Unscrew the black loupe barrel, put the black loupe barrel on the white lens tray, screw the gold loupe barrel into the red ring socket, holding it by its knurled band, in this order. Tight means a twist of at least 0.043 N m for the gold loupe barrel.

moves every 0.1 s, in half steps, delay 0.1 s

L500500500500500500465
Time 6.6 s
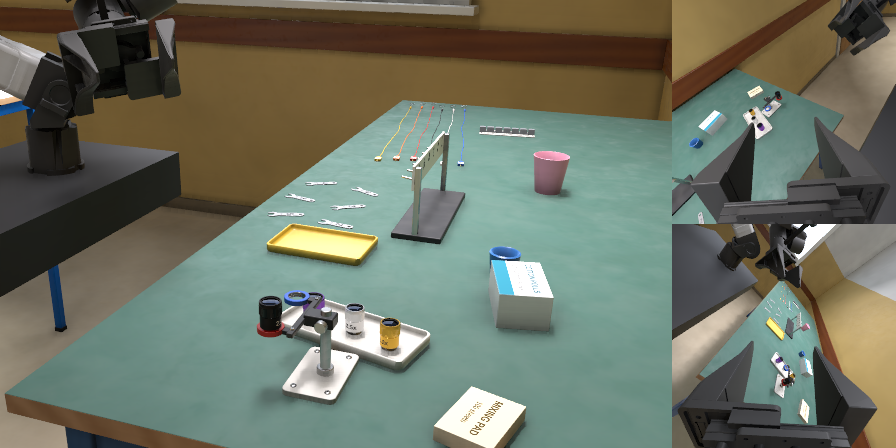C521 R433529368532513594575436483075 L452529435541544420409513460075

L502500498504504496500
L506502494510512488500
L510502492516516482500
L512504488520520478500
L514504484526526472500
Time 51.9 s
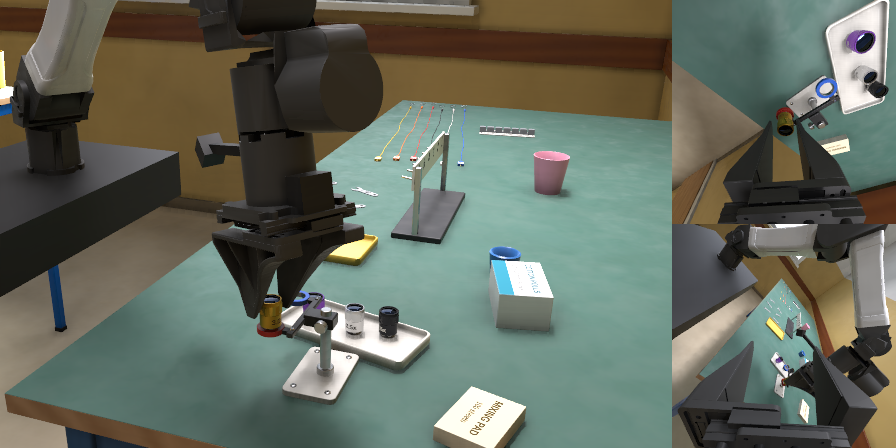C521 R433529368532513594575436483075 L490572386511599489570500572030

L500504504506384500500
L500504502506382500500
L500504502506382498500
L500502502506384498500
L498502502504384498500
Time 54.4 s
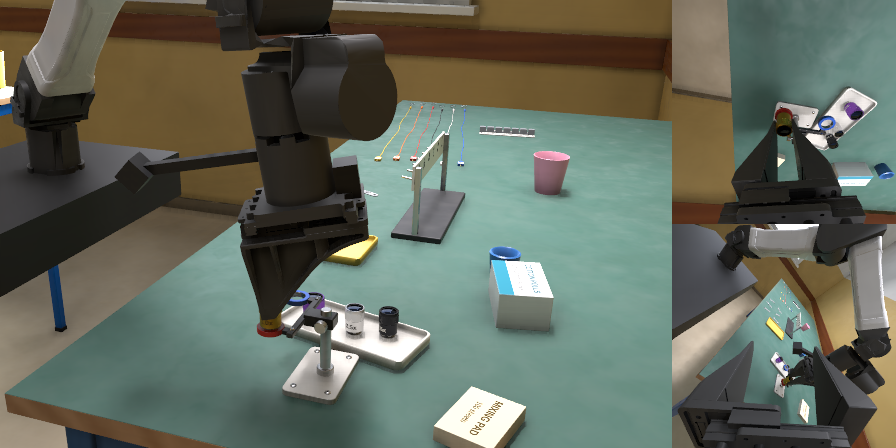C521 R433529368532513594575436483075 L489572386513599497529499596019

L502498496496628502500
L500498498496628502500
L498496498496628502500
L498496500496628502500
L498494498496626502500
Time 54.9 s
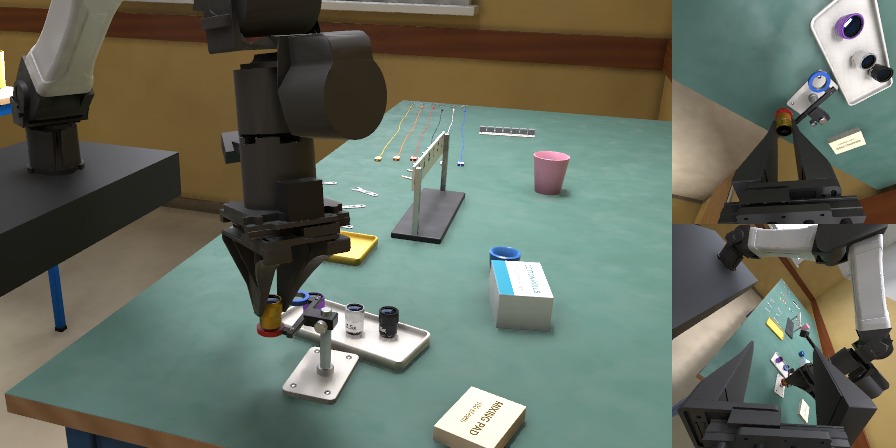C521 R433529368532513594575436483075 L489572385500599485598503518019

L498494498494626502500
L498492496494628500500
L498492498494626500500
L500494500496624500500
L500494500496596500500
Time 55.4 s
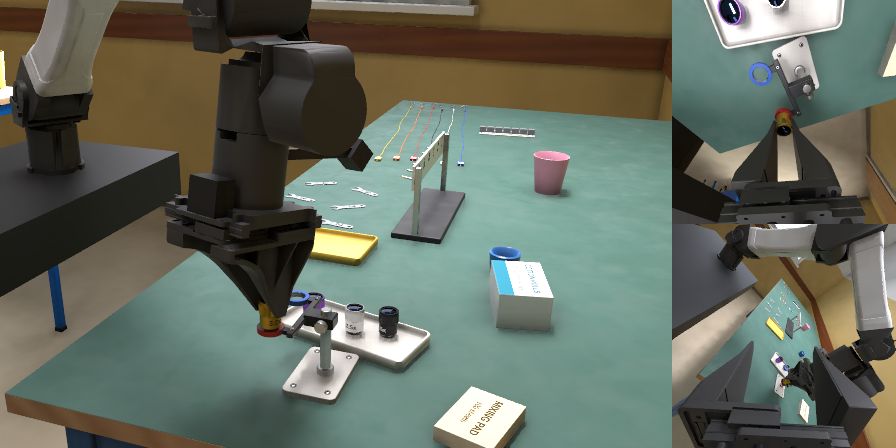C521 R433529368532513594575436483075 L489572385483598490562503421019

L498494498498552500500
L498494496
hold
hold
L502492498498500498511
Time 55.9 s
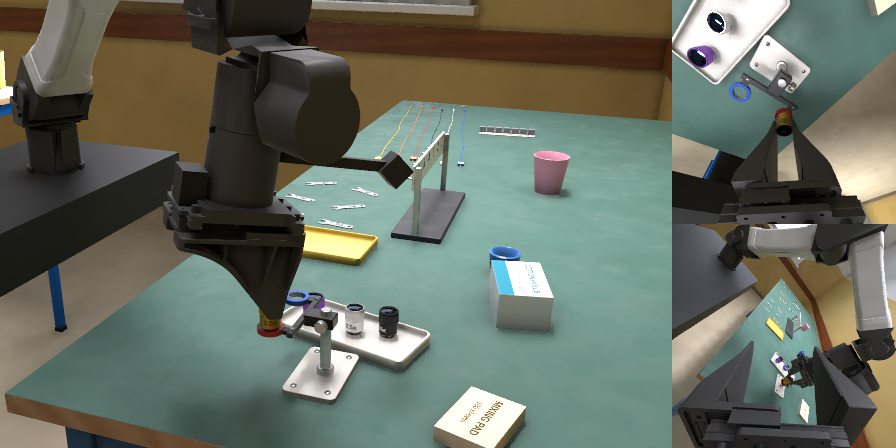C521 R433529368532513594575436483075 L489572385480598495533502406019

hold
L502494502
hold
L500494498500474500500
L504490496500428498500
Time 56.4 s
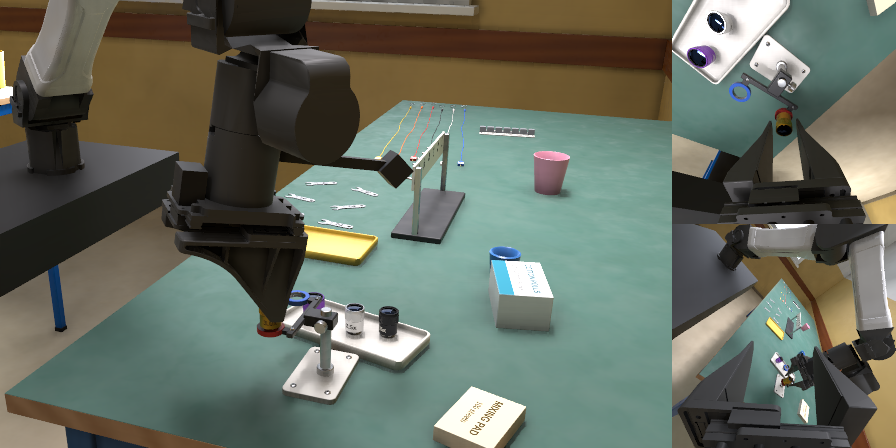C521 R433529368532513594575436483075 L489572385481598495535502406030

L508488494500390496500
L512492498500374496500
L506494500502372496500
L504496502502374498500
L502500502504372498500
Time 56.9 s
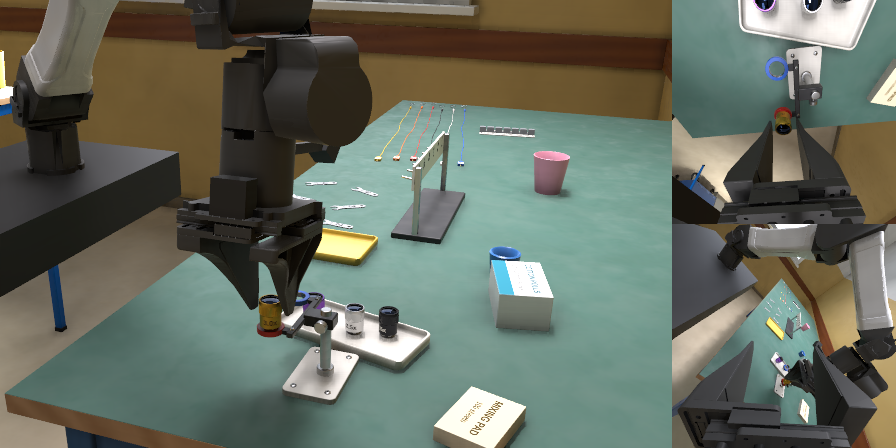C521 R433529368532513594575436483075 L490571385493599485596502474030

L504500502504372498500
L502500504504372498500
L502500504504372498500
L500500504506372498500
L498498502504374496500
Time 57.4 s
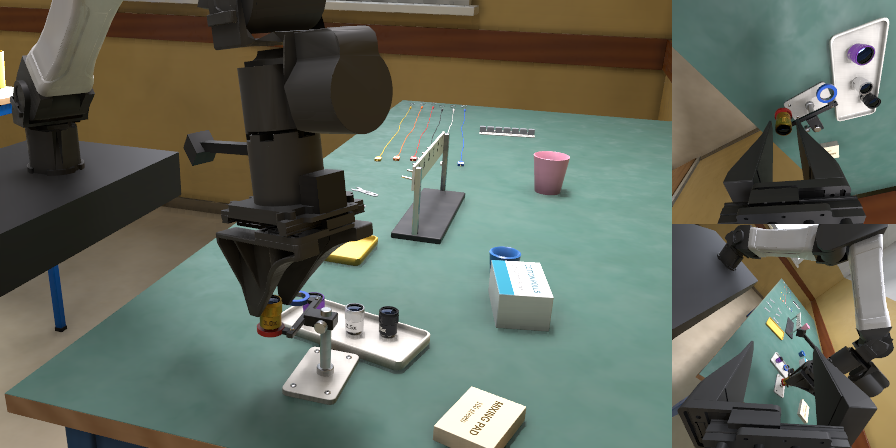C521 R433529368532513594575436483075 L490571386509599491567501574030

L500496500504374496500
L500494502504372496500
L502492502504372496500
L504494500502372496500
L502494496502374498500
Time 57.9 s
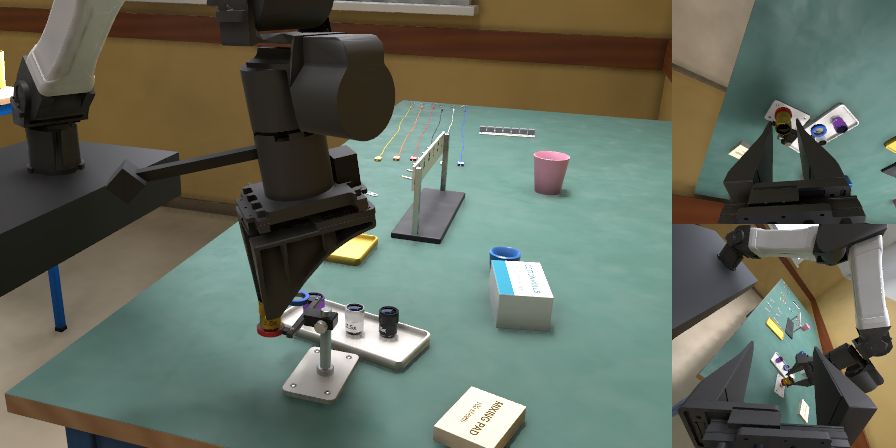C521 R433529368532513594575436483075 L489571387513599508466496594030

L498496494502376498500
L496498494504404498500
L500500500502448500500
hold
L496500496500498500500
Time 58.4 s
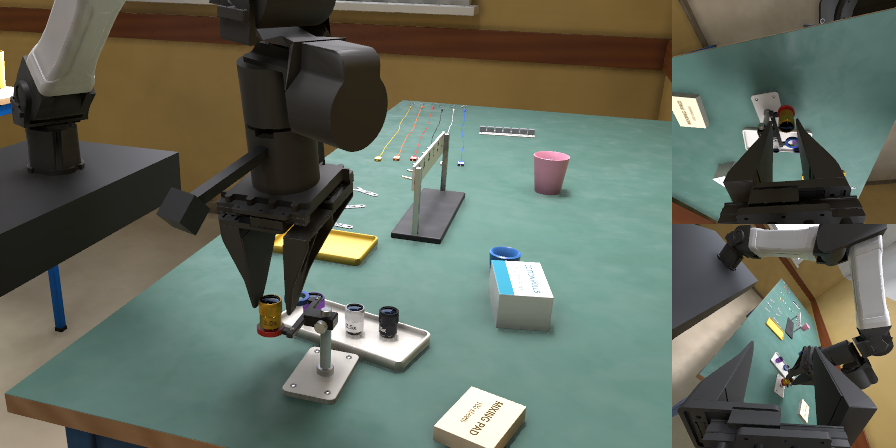C521 R433529368532513594575436483075 L489570386504599516410496544030

hold
hold
L496504500
L494506500502500504500
L492508502
L494508500
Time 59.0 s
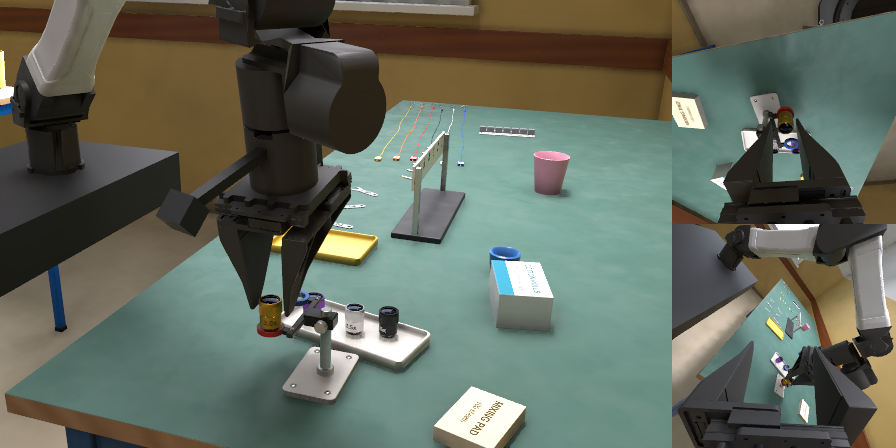C521 R433529368532513594575436483075 L489571385503598517410495544030

L496508502502500502500
hold
hold
hold
L496504498500500500486
hold
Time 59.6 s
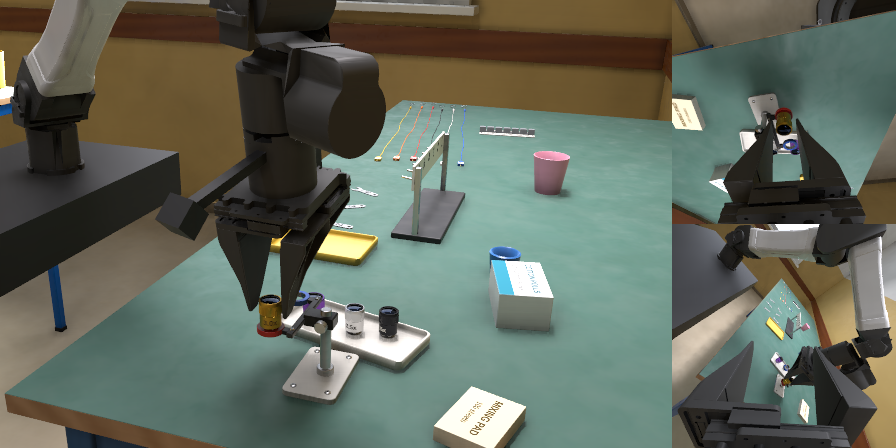C521 R433529368532513594575436483075 L488571386503598518410495544030

L496506500502500502500
hold
L500502500498526500496
L508498502496572498500
L504496502494612500500
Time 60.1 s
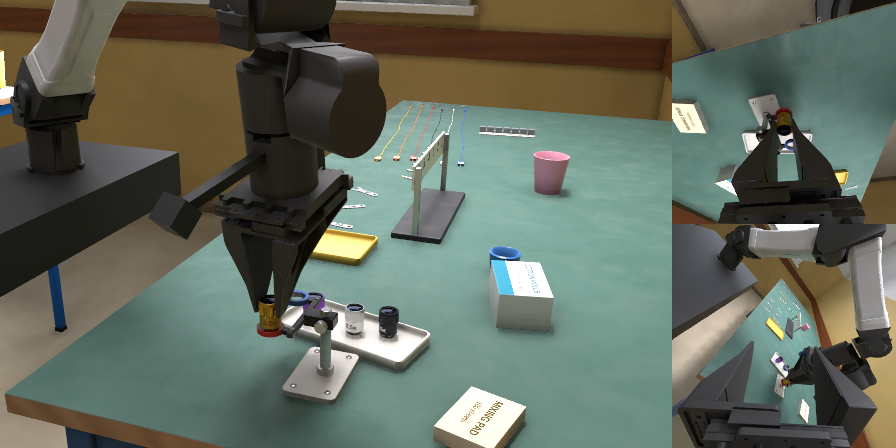C521 R433529368532513594575436483075 L489571386505598517416495554019

L502496498494628500500
L500496496494632500500
L504498498494628500500
L504500498496628500500
L504500496496628500500
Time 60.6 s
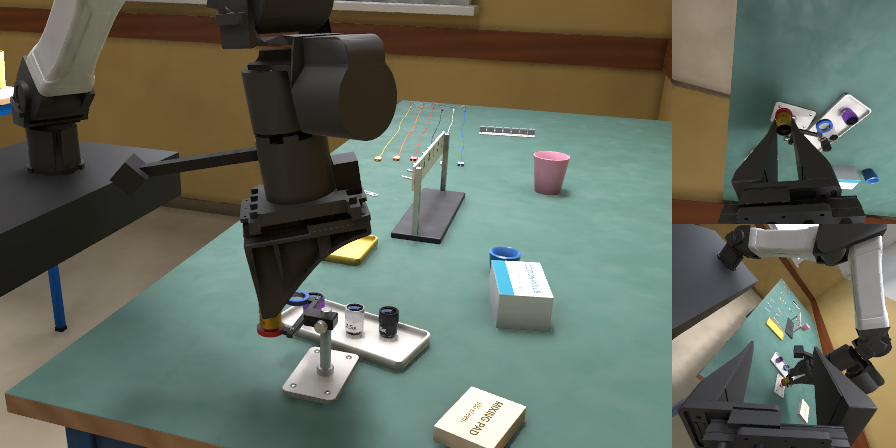C521 R433529368532513594575436483075 L489571386513599501507498600019

L504502496494628500500
L502502496494628500500
L500502496496628502500
L500502498496628502500
L498500498496626502500
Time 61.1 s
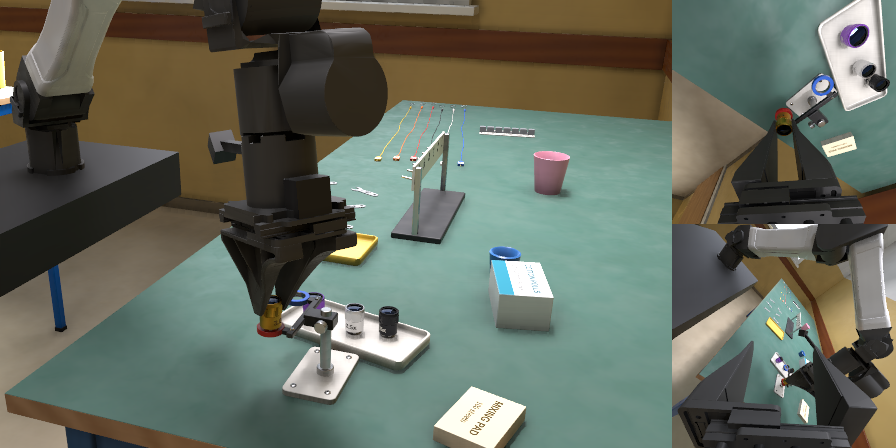C521 R433529368532513594575436483075 L489571385504599486592502539019

L498498498496628502500
L498496496496628502500
L498494496494628502500
L498494496494624500500
L500496496496622500500
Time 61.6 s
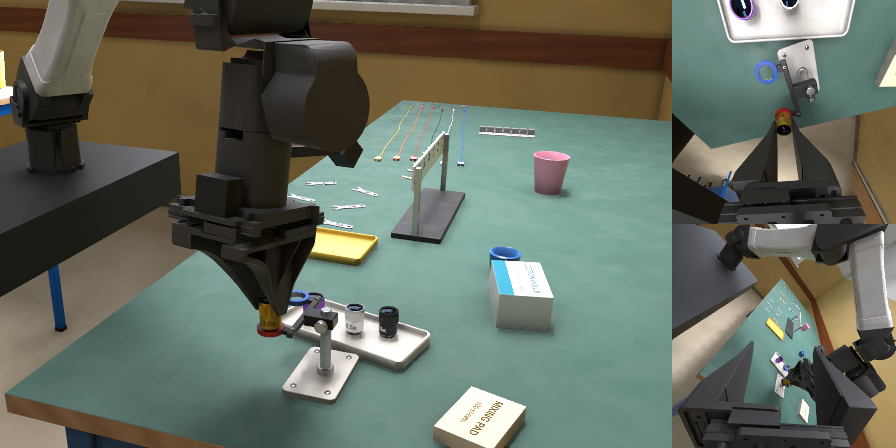C521 R433529368532513594575436483075 L489571385486598488577503436019

L500496498498596500500
L500496498498552500500
hold
hold
L498496498500502500511
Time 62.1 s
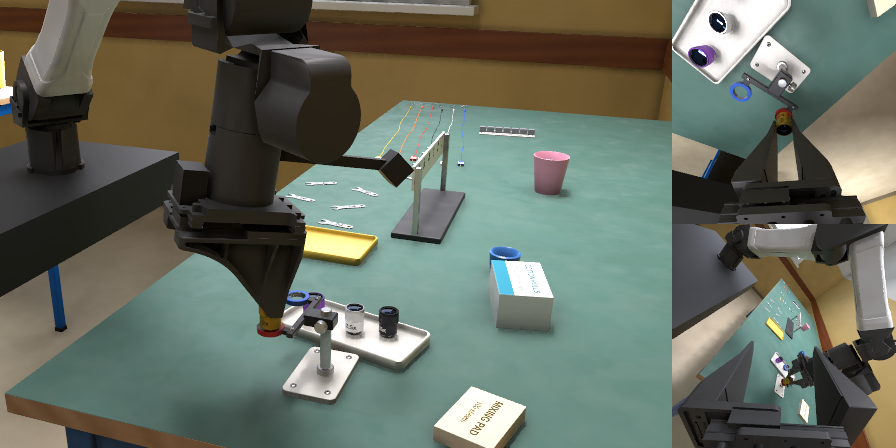C521 R433529368532513594575436483075 L489571385481598495534502406019

hold
hold
L502496498
L502496498500494498500
L498494496500454498500
L502494496500406498500
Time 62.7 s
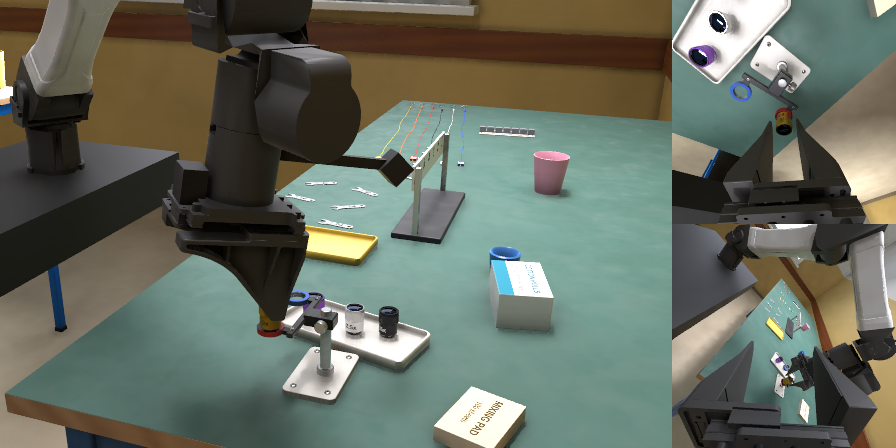C521 R433529368532513594575436483075 L489571385481598495535502406030

L506494500500380496500
L506494502502372496500
L504496502502372498500
L504498502502372498500
L506498502504372498500
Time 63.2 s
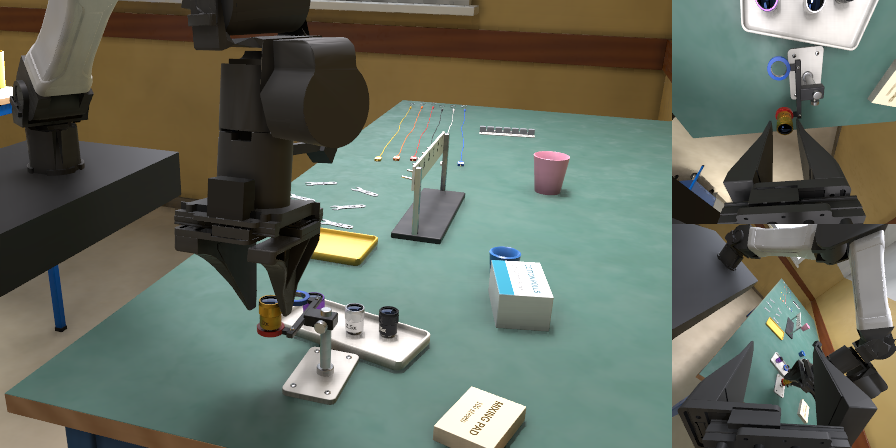C521 R433529368532513594575436483075 L490571386493599485596503474030

L504500504504372498500
L502502504504374498500
L498502506506374498500
L498500504506372498500
L498498502506372496500
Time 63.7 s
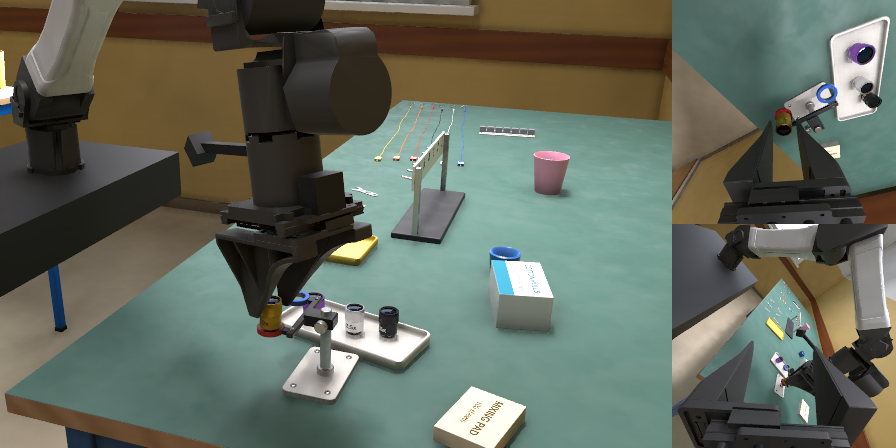C521 R433529368532513594575436483075 L489571387510599492559500580030

L502494502504372496500
L502494502502374496500
L504492500502374496500
L502492498504374496500
L498492496504374498500
